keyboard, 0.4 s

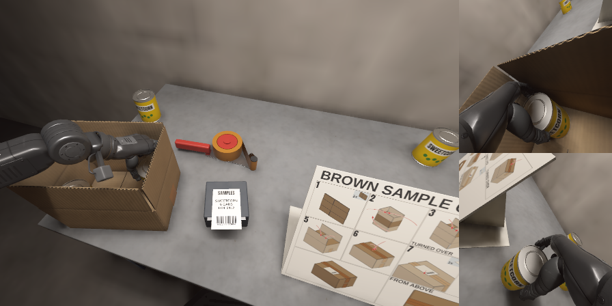R 676 492 133, -5 100 8, -54 -9 84, 96, tips 15 -8 124, 24 104 125, 6 105 125, -10 41 66, -21 39 60. L -226 484 353, 6 100 7, -73 9 -68, 79, tips 15 1 125, 24 -93 125, 7 -93 126, -10 -43 56, -22 -42 51. Base. Head 5 47. Camera 597, 0 77 64, 100 1 0

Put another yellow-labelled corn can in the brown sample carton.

R> x29 thumb 1 13 0 index 0 -7 1 middle 0 -7 0 ring 0 0 -1 little 0 0 -2 L> z6 thumb -1 19 -1 index 1 -10 0 middle 0 -10 1
